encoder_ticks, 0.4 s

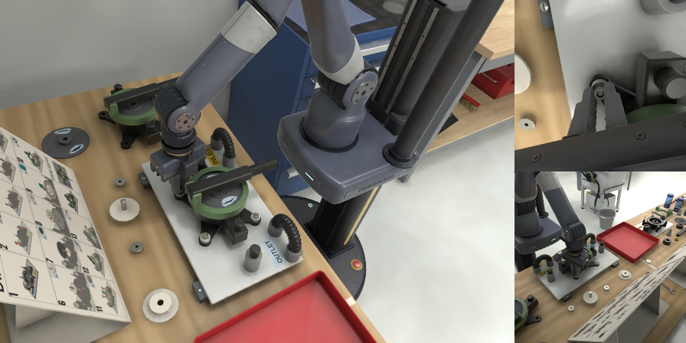R joints -1 41 94 0 46 -103, 494 7 36, 0 0 -100, -97 -24 0, 12. Torso joints 543. Base. Camera 709 546 740, -42 -53 -74, -86 50 13
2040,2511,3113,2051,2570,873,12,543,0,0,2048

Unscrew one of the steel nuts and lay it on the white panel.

2041,2509,3113,2055,2570,268,8,543,0,0,2048
